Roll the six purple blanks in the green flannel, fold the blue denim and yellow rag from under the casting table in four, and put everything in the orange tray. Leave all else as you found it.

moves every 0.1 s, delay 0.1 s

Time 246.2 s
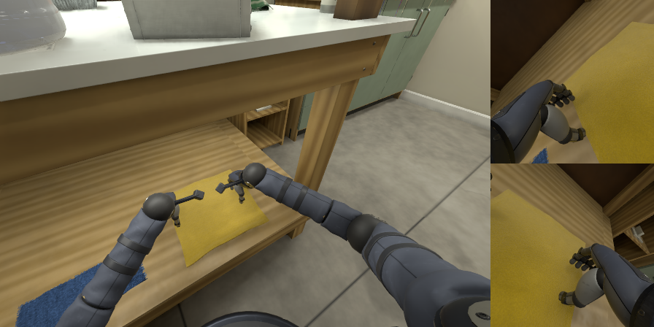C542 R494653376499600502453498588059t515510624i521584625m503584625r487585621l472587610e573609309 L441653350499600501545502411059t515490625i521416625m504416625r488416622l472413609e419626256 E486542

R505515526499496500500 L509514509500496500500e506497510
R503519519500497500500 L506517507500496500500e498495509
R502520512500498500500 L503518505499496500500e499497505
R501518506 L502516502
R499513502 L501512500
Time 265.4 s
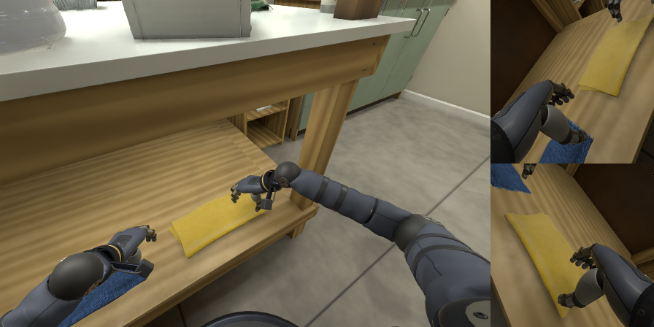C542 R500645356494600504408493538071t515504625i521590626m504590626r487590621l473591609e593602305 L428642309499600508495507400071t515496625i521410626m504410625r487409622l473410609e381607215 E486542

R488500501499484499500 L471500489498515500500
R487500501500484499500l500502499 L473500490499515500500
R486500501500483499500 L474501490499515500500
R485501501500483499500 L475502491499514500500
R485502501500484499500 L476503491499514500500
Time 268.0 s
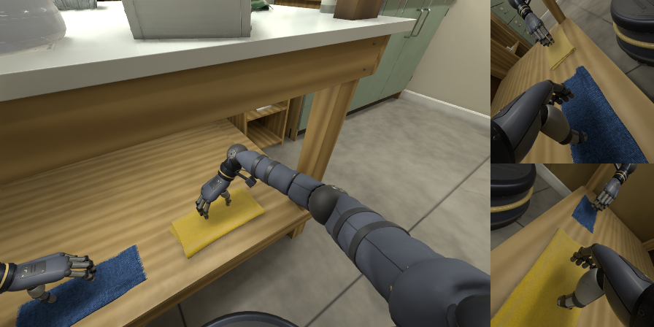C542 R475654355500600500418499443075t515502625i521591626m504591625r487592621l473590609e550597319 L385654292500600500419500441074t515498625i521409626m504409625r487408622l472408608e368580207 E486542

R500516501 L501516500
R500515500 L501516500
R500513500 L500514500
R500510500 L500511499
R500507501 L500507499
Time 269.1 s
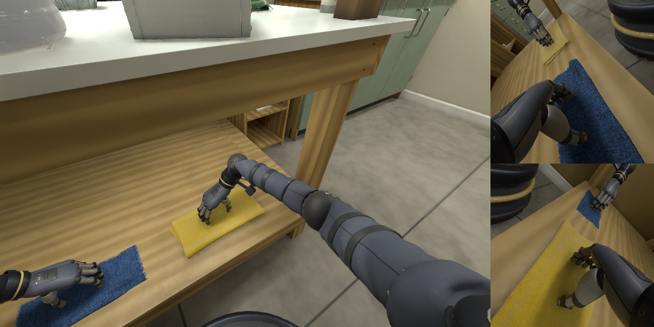C542 R475662355500600500418499443073t515503625i521591626m504591625r487589621l473588609e547600317 L385663292500600500419500441074t515498625i521409626m504409625r487408622l472408608e370587208 E486542

R500502500t500511500m500496500r500497500l500500499 L500503500
R500502500t500505500i500495500m500495500r500495500l500498499 L500505500
R500502500i500496499m500494500r500493500l499496499 L500505500
R500502500r500494500l499496499 L500504500
R500502500i500497500m500496500r500495500l499496499 L500505499
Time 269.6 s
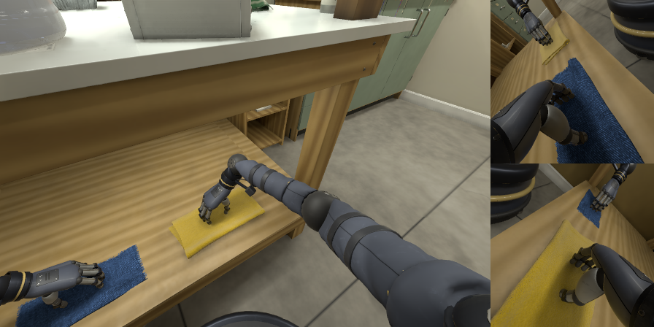C542 R475663355499600500418499443055t516514625i521583625m504584625r487582621l473582610e546600317 L385665292500600500419501441074t515498625i521409626m504409625r487408622l472408608e370588208 E486542

R500503500m500497500r500496500l500497500 L500506499
Rm500497500r500496500l500497500
R500503500t499500499 Li499499500
Ri500499500 L500505499m499499501
R501503500m500498500r500499500l500499500
L500505499499500500500
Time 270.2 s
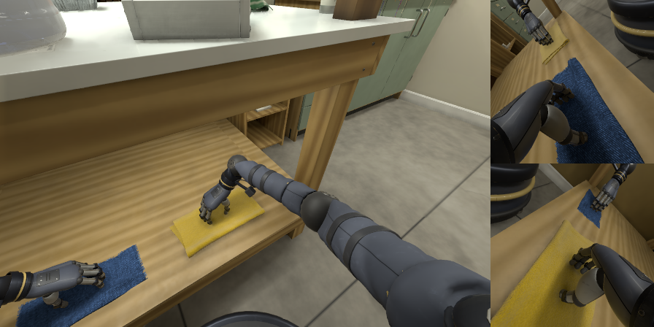C542 R475664356499600500418499443052t515513624i521581626m504580625r487576622l472577609e545600317 L385665293500600501419501441074t515498625i521408626m504409625r487408622l472408608e370588208 E486542

Rr500499500
Ri500499500l500499500
R500500500 Lt500501500
R501497500r500501500l500501500
R501495500t500497500i500502500m500503500r500507500l500507500 Lm499498501
R501496501t500488501i500512500m500513500r500516501l500517498
Rt500487501m500514500r500516500l501514498 Li501500499
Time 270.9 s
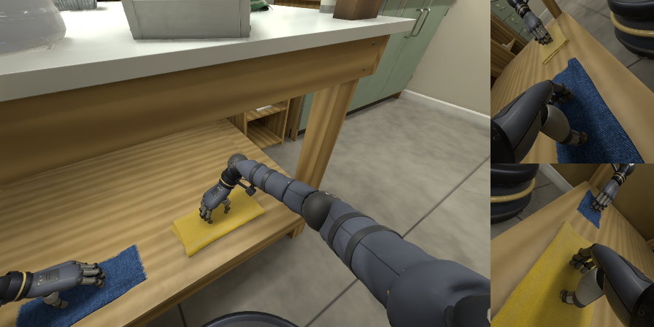C542 R475662355499600500418499443059t515510624i521584626m504583625r487582622l472584609e546600317 L385665293501600501419501441075t515498625i521408626m504409625r487408622l472408608e370588208 E486542

Rt500490500m500510500r500512500 Li501500500
hold
hold
Lt499500499
hold
hold
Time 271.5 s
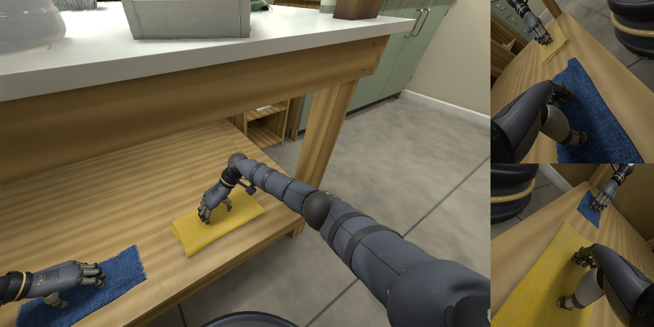C542 R475662356499600500418499443078t515500624i521593626m504593625r487594622l473592608e547600317 L385665292501600501419501441075t515498624i521408626m504408625r487408622l472408608e370588208 E486542

hold
hold
Lt500500501
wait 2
R500501500
R500503500 Lm500498500
R501505500
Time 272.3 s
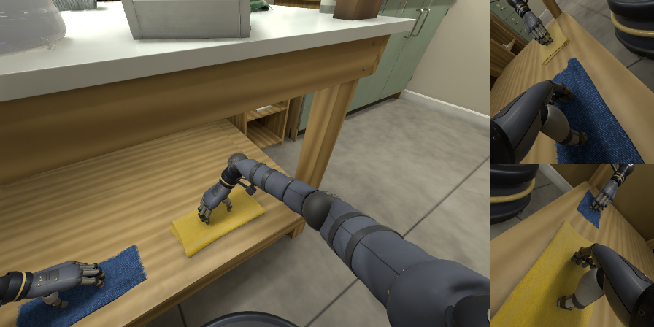C542 R475662356499600500418499443078t515500624i521593626m504593625r487594622l473592608e546600317 L385665293501600501419501441075t515498625i521408626m504408625r487408622l472408608e370588208 E486542

R501506500
R500506500 Lm500498501
Li499500500
R500503500
Lt500501500
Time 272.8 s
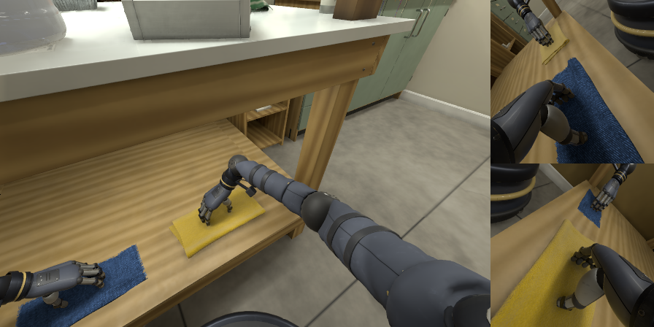C542 R475664356499600500418499443078t515500624i521593626m504593625r487594622l473592608e546600317 L385665293500600501419501441075t515498625i521408625m504408625r487408622l472408608e370588208 E486542

Ri501501500
hold
R500504500t500501500
Rm499500500
R501505500
Rt500503500i500498499m499498500r500498500l499501500 L500506499m500499501r500502500l500501500
Rt500509501i500497500r500494500l499497501 L500506498t500492500i500504500m500502500r500505500l500504501
R502505501t500518500i500492500m500495500 L499506498t501483500i500508500m500505500
R503505501t501526499i500488501m500492500r500494500l500496502 L498506497t501477499i500512500m500507500r500504500
R503505501t501523498i500488500m500492500l500497501 L498506497t501478498i500512500m500509500r500504500l499500499
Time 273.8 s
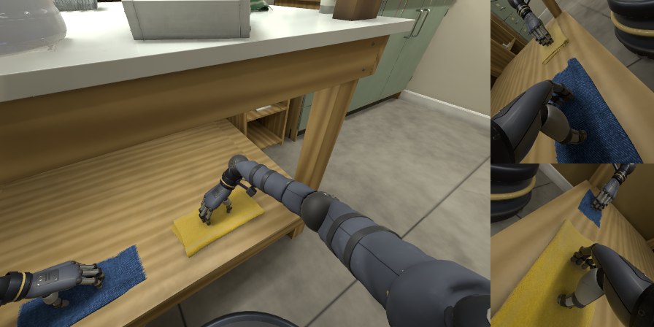C542 R476664356499600500418499443061t515512624i521588625m504589625r487588622l472590609e545600317 L384665292500600501419500441061t515488625i521414625m504411625r487413622l473415610e370588208 E486542

R503505501t501517498i500488500m500491500r500493500l500493501 L499506497t501482498i500511500m500509500r500507500l499503499
R503505501t500508499m500492500r500492500l500494500 L499506497t501491498i500509499m500508499r500508500l499503499
R503505501t500499500i500496500m500496500r500495500l500498500 L498505497t500501500i500505500m500504500r500505500l500504499
R504505501t499490502i500501500m500500501r500500499l500500499 L497505497t500510501i501500500m500500501r500501500l500499499
R504505501t499484502i500503500m500502501r500503500l500502500 L497505497t499515502i501497500m500497501r500497500l500497500
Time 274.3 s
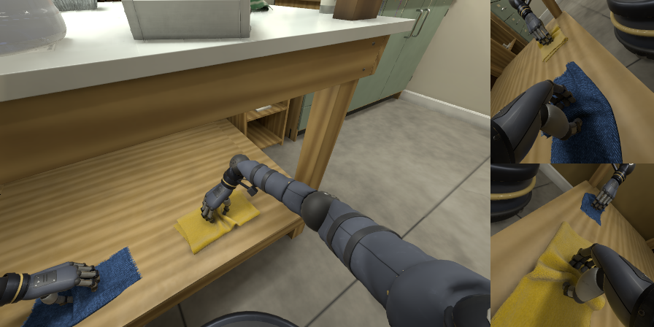C542 R477664357499600500418499443040t516525623i521580625m504581625r487581622l472584609e546600317 L384665292501600501419501441039t516475623i521421625m504421625r487420622l473419610e370588208 E486542

R504505501t499487501i500501500m500499501r500501500l500499500 Li500499500m500500501r500499500l500498500
R504506502t500489500 L498506497t500509501
Rt500496500i500497500m500496500r500497500l500496500 L497506496t500503500i500503500m499503500r500503500l500503500
R504506501t501506500m500499500r500495500l500495500 L497506496t501495500m500501500r500506500l500506500
R504506501t501515499i500494500m500497500 L497506496t501487499i500506500m500502500r500505500
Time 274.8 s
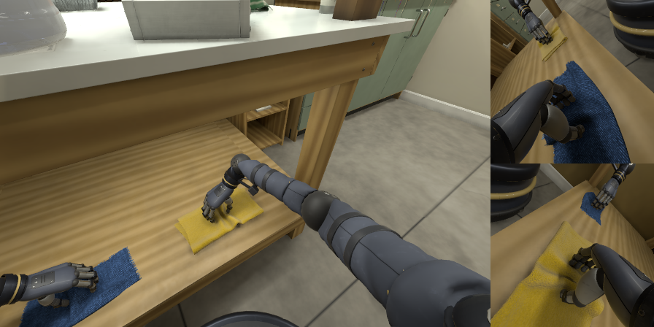C542 R477664358499600500418499443051t515515624i521580625m504581625r487580622l472581609e546600317 L383665291500600501419501441048t515484624i521421625m504420625r487421622l473420610e370587208 E486542

R504505502t502522496i500491499m500496499 Lt502480496i500509499m500504499
R504506501t502522496i500489499m500494499r500497500l500498500 L498506497t502479495i500511498m500505499r500502500
R503505501t501517496i500489498m500493499r500496500l500496500 L498506497t501483496i500511498m500506499r500503500l500503500
R504505501i500490499m500494500r500494500l500495500 L497505497i500509499m500505500r500504500l500504500
R504505502i500491499m500494500r500494500l500494500 L498505497t500494499i500508499m500505500r500505500l500505500
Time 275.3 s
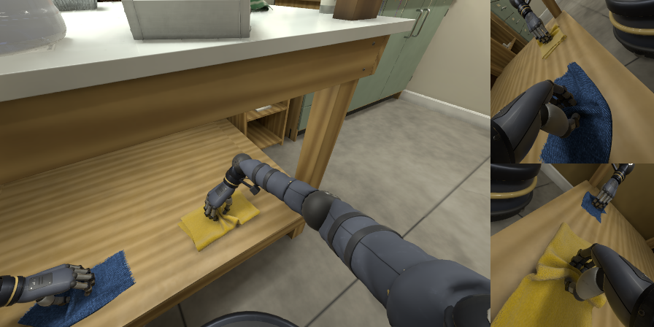C542 R479664358499600500418499443020t516538621i521571624m504574624r487574622l472575609e546600317 L382665290501600501419501441015t516460620i521431623m504428623r487427622l473425610e370587207 E486542

Rm500495500r500495500l500495500 L498505497t500496500i500507500m500504501r500505500l500505500
R504505502i500493499r500496500l500496500 L497505497i500506500m500503501r500505500l500505500
Rt501507499i500493499m500496500r500497500 L497505497t500497500i500505500m500503501r500504500l500504500
R504505502t501509498i500491499m500496500l501498500 L497506496t500497499i500505499m500503500r500504500l500504500
R504505502t501510497i500491498m500496499r500498500l501498500 Lt500496499m500503500r500504500l500504500
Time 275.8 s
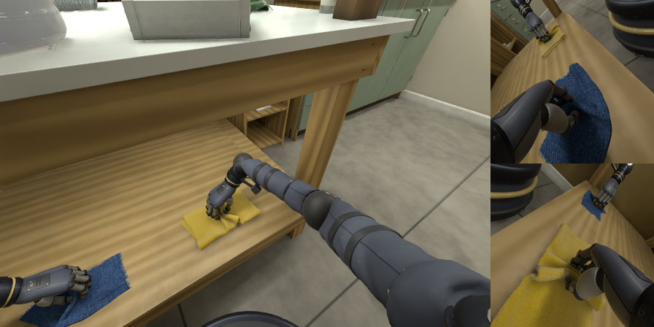C542 R479664359498600499418498443016t516538622i521569625m504570624r487568622l472570609e546599318 L381665290501600501419501441005t516456620i521438623m504434623r488434622l473432610e370587207 E486542

Rt501511496i500490498m500495499r500497500l500497500 L497506496t500497499
R504506501m500494499 Lt500496499i500504499m500502500r500503500
R505505502i499490498l500498500 L498506497t501495498i500506499m500502500l500502500
L498506497t501494498
R504505502t501511496r500499500 L497506496r500501500
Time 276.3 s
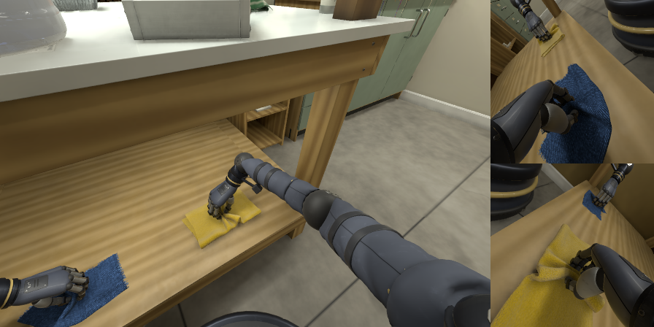C542 R480664360498600500418498443014t516539622i521567625m504568624r487565622l472566609e547599318 L380665289501600501419501441002t517455620i521439623m504437623r488437622l473436610e370586207 E486542

R504505502l500499500 L497507496m500502500r500501500
R504506502t501512496i500490498r500499500 L498507496t500494498i500507499r500502500l500501500
R504506502r500499500 L498507496t500493498
R505505502m500495499 L497506496m500502500l500502500
Ri500489497r500498500l500499500 L497507496t501492497i499508498m500503500r500502500
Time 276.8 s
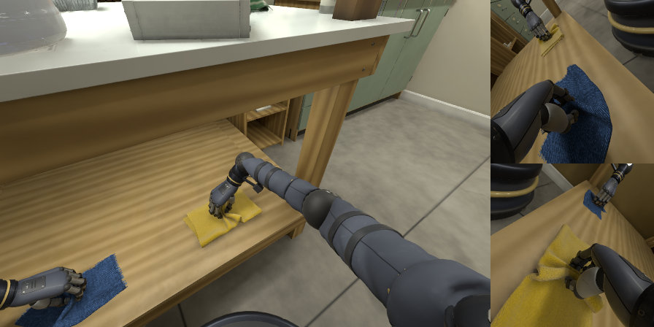C542 R481664360498600500418498443014t516539622i521567625m504568624r487564622l472566609e547599318 L379665289501600501419501441001t517455620i521439624m504438624r488439622l473437610e370586206 E486542

R504505501t501512495 Ll500502500
hold
R503505501m500495499 L499506497t501491497i500509498
Lt501491496m500503499r500501500
L499506498l500501500
L499506498t501490496i500510497r500502500
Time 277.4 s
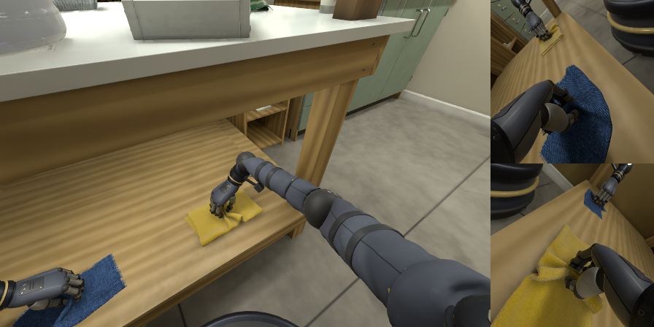C542 R482664361499600500418499443013t516539622i521567625m504567625r487563622l472565609e547599318 L379665288501600501419501441001t517455621i521439625m504439624r487441622l473440610e369586206 E486542

Lm500503499
hold
Ll500501500
Li499510497
hold
Lm500503499
R502503500 L500504498
R502499500 L500500498
R502494500 L500495499
R500488499t501513495 L500488500t501489495
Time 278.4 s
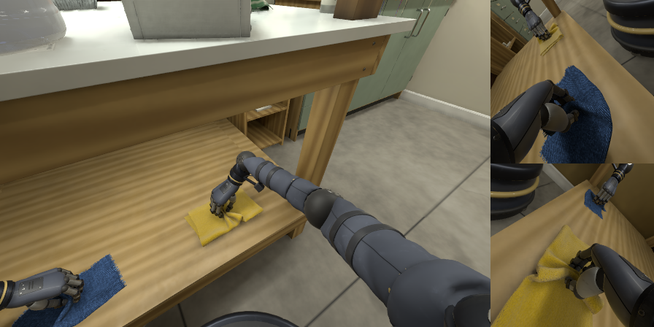C542 R483663360499600499418499443013t516539622i521567625m504567625r487563622l472565609e548599318 L379664287501600500419500441000t517455621i521439625m504440624r487442622l473441610e369584205 E486542

R498482499 L502482501m500503499r500501499
R498479498501501500500 L503480501500499500500
R498479497500502499500 L504479502
R497480496500503499500 L504479502500498500500
R497479496500503500500 L504479502500498500500
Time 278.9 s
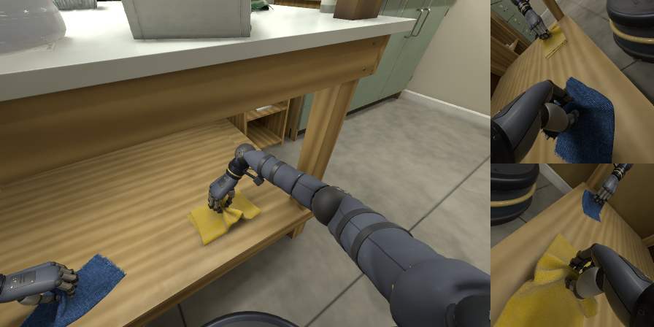C542 R481653359500600500416500445013t516539622i521566625m504567625r487563622l472565609e553597319 L380654288500600500420500440000t517455621i521439625m504440624r487443621l473441610e367576204 E486542

R497479495500503500500m500495499l500499500 L505479501500498500500
R497480494500503500500i499489497 L506480501499498500500
R497480494500503499500 L507480502499498500500
R497480494500503500500r500499500 L506480502500497500500
R497479494500504500500t502514495 L506480501500496500500
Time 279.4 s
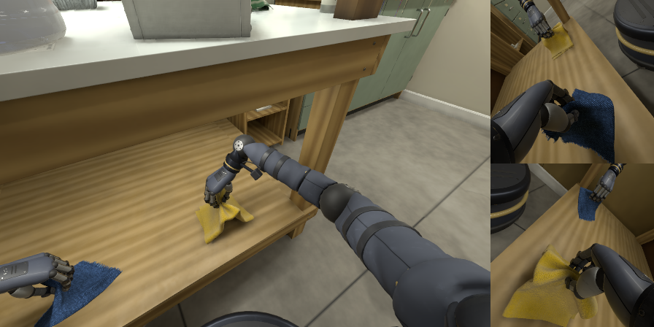C542 R480641356501600501413501450013t515538622i520566625m504567625r487563622l472564609e558596320 L383643289500600499423500437000t517455621i521439625m504441624r487443621l473441610e365565203 E486542

R498480494499506500500e510494503 L506480501500495500500
R497480494500507500500 L506481502500494500500
R497480493500508500500m500495498 L507481501500493500500l500501500
R498480492500508500500 L507481501500493500500
R498480492500508500500 L507481501500493500500i500511497
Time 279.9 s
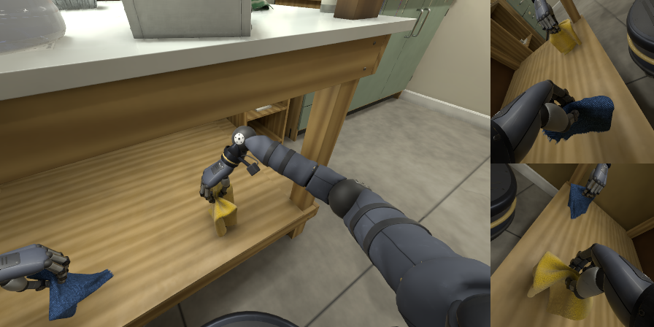C542 R478630352501600500408501462013t514538622i520565625m504566625r487562622l472564609e563593321 L387632290500600499430499428000t517455621i521439625m504441624r487443621l473441610e365548205 E486542

R498481492500508500500 L507482501501493500500
R498481492500507500500 L507483500500494500500
R499483493500507500500 L506484500500494500500t501488495m500503499r500501500
R499486494500506500500 L505486501500495500500
R499490495500504501500 L504490500500496500500
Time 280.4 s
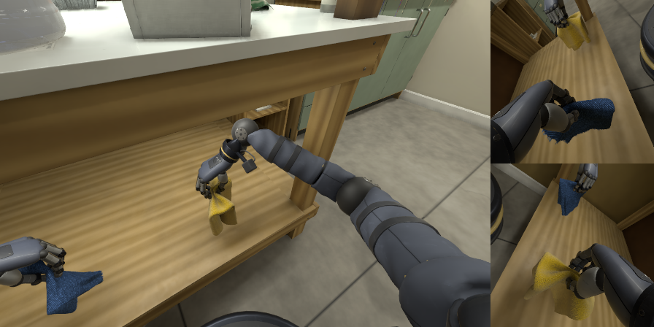C542 R477621348501600501403501474013t513538622i520565625m504566625r487563622l472564609e566592321 L390623290500600499439499421000t517455622i522440625m504441624r487444621l473442610e367536205 E486542

R500494497500502500500 L503494500i499511496
Lm501504499l500501500
hold
Rr500499499
Lt501487495m500503499
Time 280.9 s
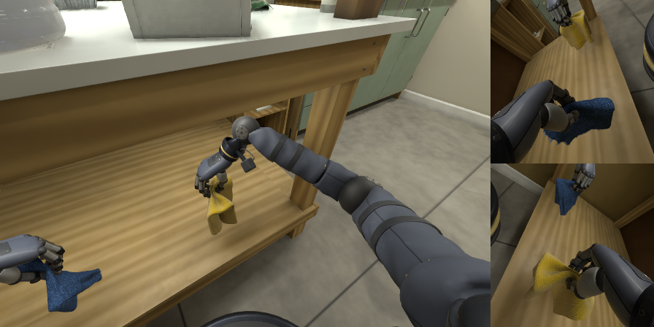C542 R478620348501600501403501476013t513538622i520565625m504566625r487562622l472564609e567591321 L391622290500600499440499420000t517455622i521440625m505442624r488444621l473443610e368534204 E486542

hold
Rr500499500 Lr500501500
R499500499 Lt501487494i499512496m500504499
hold
hold
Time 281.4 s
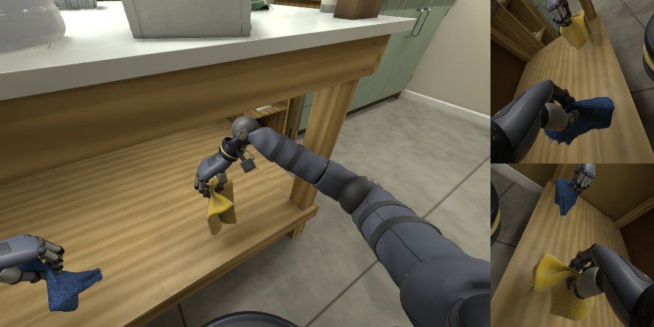C542 R477620347501600500403501476013t513538622i520565625m504566625r487562622l472564609e567591321 L391622290500600499440499420000t517455622i521439625m504442625r488445621l473443610e368534204 E486542

Ll500501500
R500499500
hold
hold
hold
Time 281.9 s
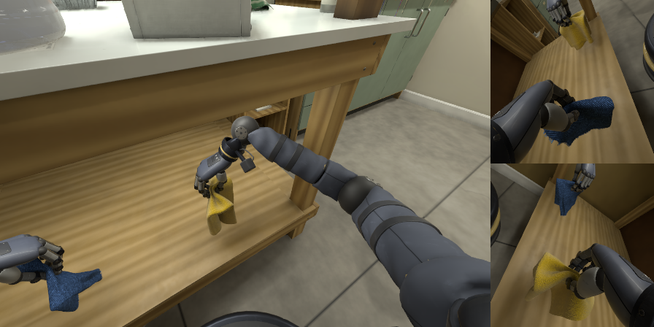C542 R477620347501600500403501476013t513538622i520565625m504566625r487562622l472564609e567591321 L391622290500600499440499420000t516455622i521439625m504442625r488445621l473444610e368534204 E486542

hold
hold
hold
hold
hold
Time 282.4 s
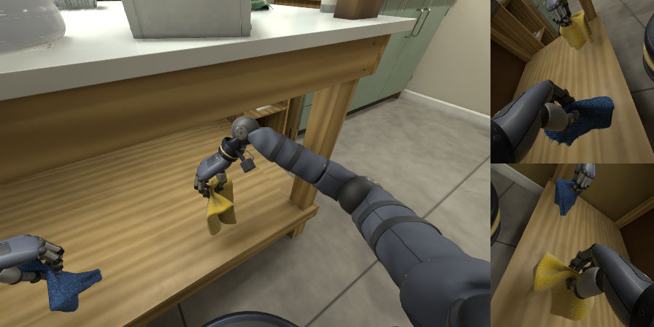C542 R477620347501600501403501476013t513538622i520565625m504566625r487562622l472564609e567591321 L391622290500600499440499420000t517455622i521439625m504442625r488445621l473444610e368534204 E486542

hold
hold
hold
hold
hold
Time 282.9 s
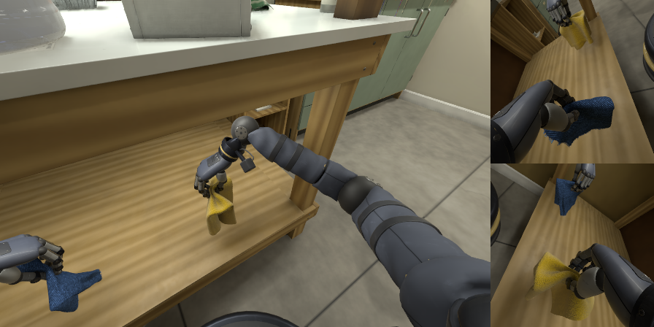C542 R477620347501600501403501476013t513538622i520565625m504566625r487562622l472564609e567591321 L391622290500600499440499420000t517455622i521439625m504442625r488445621l473444610e368534204 E486542

hold
hold
hold
hold
hold
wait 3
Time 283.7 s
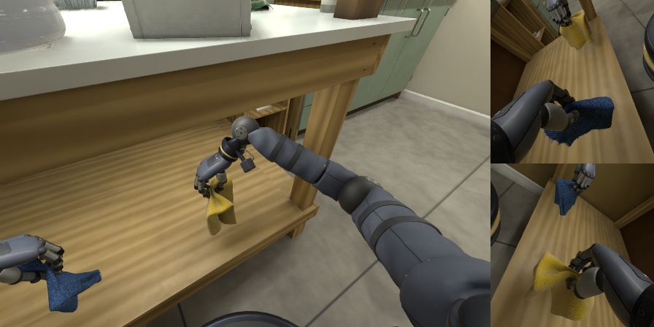C542 R477620347501600500403501476013t513538622i520565625m504566625r487562622l472564609e567591321 L391622290500600499440499420000t517455622i521439625m504442625r488445621l473444610e368534204 E486542

hold
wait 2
Le498510494
Le497518490
Le497521490
Le498518492
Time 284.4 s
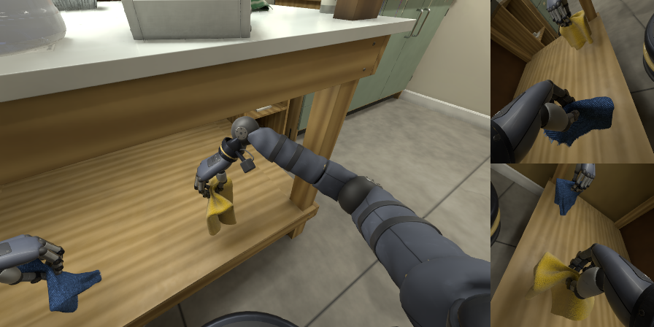C542 R477620347501600501403501476013t513538622i520565625m504566625r487562622l472564609e567591321 L391622290500600499440499420000t517455622i521439625m504442625r488445621l473444610e367540201 E486542

Le499516493
Le499515494
Le499513494
Le500510497
Le500510497
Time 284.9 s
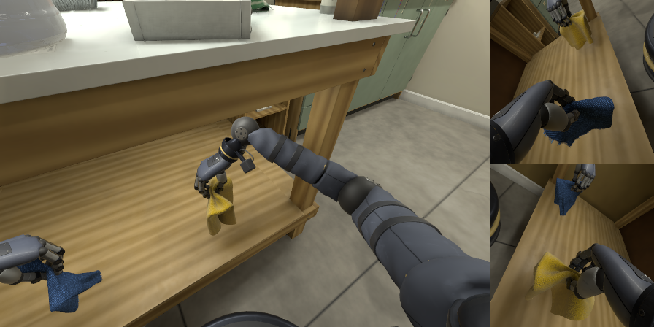C542 R477620347501600501403501476013t513538622i520565625m504566625r487562622l472564609e567592321 L391623290500600499440499420000t517455622i521439625m504442625r488445621l473444610e366548199 E486542

hold
Le499508497
hold
Le499509498
hold
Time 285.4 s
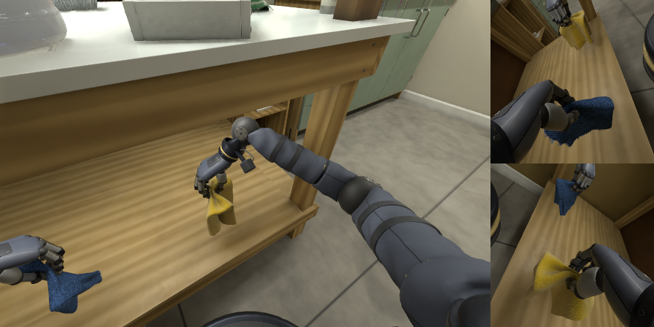C542 R477620347501600501403501476013t513538622i520565625m504566625r487562622l472564609e567592321 L391622290500600499440499420000t517455622i521439625m504442625r488445621l473444610e366552197 E486542

Le499506498
hold
Re500500500 Le500506498
hold
Re500500500 Le500506498
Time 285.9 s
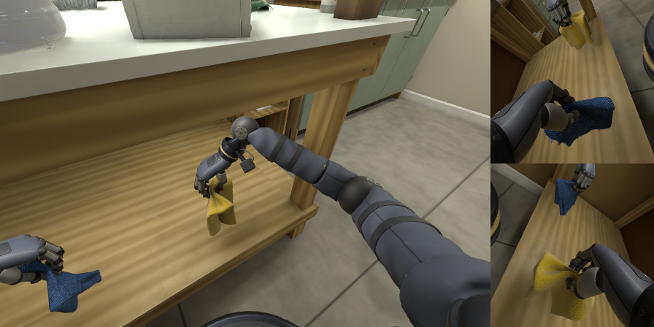C542 R477620347501600500403501476013t513538622i520565625m504566625r487562622l472564609e567591321 L391622290500600499440499420000t517455622i521439625m504442625r488445621l473444610e367554196 E486542

R500500500
Re500500500 Le500506499
hold
Re500500500 Le501507498
hold
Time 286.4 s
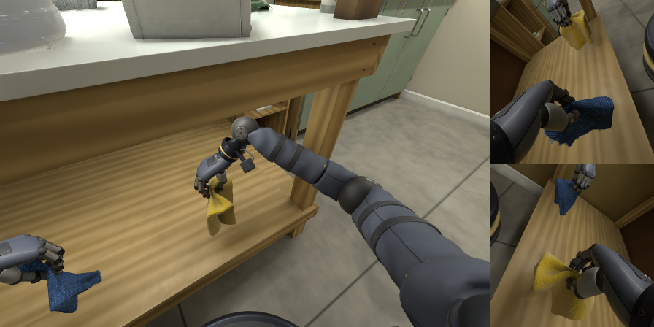C542 R477620347501600500403501476013t513538622i520565625m504566625r487562622l472564609e567591321 L391622290500600499440499420000t517455622i521439625m504442625r488445621l473444610e367558196 E486542

Re500500500 Le501507499
hold
Le501507498
hold
Re500501499 Le501509498
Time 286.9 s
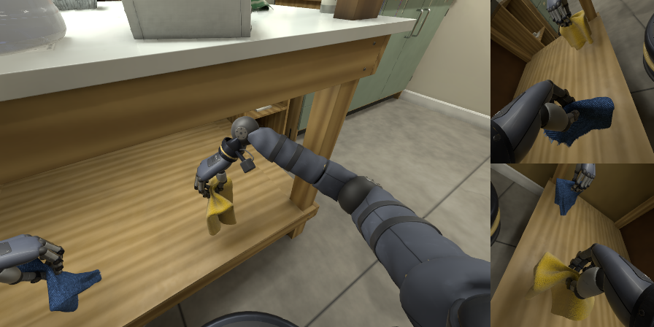C542 R477619347501600500403501476013t513538622i520565625m504566625r487562622l472564609e567591321 L391621290500600499440499420000t517455622i521439625m504442625r488445621l473444610e367560195 E486542

hold
hold
hold
hold
hold
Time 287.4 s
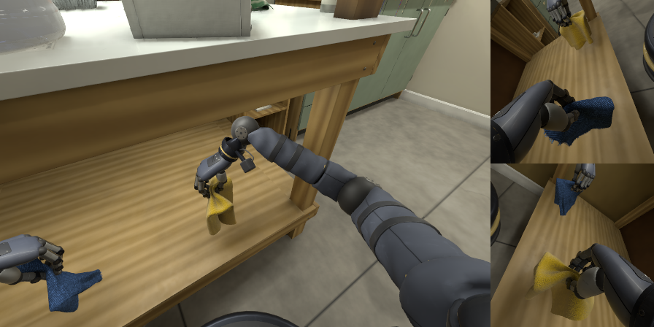C542 R477620347501600500403501476013t513538622i520565625m504566625r487562622l472564609e566592321 L391622290500600499440499420000t517455622i521439625m504442625r488445621l473444610e367562195 E486542

hold
B498500499
B491500494
B479500485
B466501475
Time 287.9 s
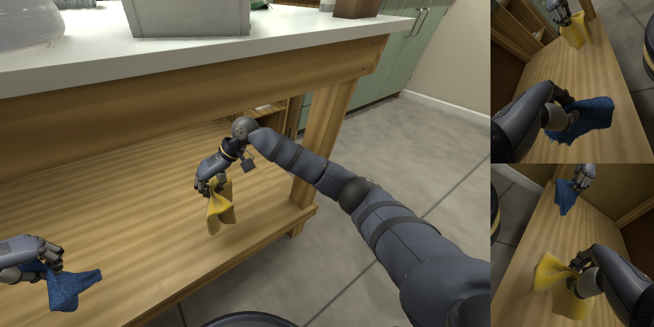C542 R477620347501600500403501476013t513538622i520565625m504566625r487562622l472564609e568592319 L391622290500600499440499420000t517455622i521439625m504442625r488445621l473444610e368562194 E486542

R501499500500501501500 L501499500 B455501467
R501499500 B447502462
B441502458
R501499500 B436503455
B434503454
